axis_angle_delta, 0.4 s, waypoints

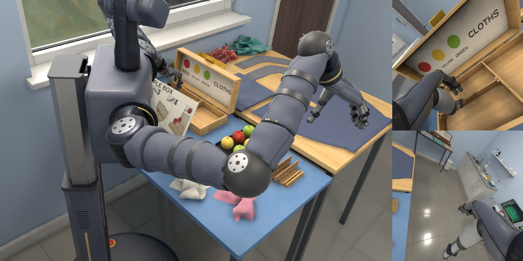R 568 -224 536, 0 0 -100, 100 0 0, 96, tips 15 -12 123, 21 106 124, 4 106 125, -13 107 122, -28 104 102. L 226 660 86, 6 3 -100, -79 -60 -7, 15, tips 15 -32 124, 24 -62 126, 6 -62 126, -10 -40 66, -22 -40 59. Base. Camera 121 -965 1061, 11 79 -60, 99 -9 7

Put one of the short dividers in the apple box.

right position: 0.0 0.0 0.0
left position: 0.1 -0.5 5.6; rotation: -0.41 0.80 -0.44 4.0; gripper: 1.5; thumb: 0.0 0.0 0.0; index: 0.0 0.0 0.0; middle: 0.0 0.0 0.0; ring: 0.0 0.0 -0.1; little: 0.0 0.0 0.0
base: 0.0 0.0 0.0
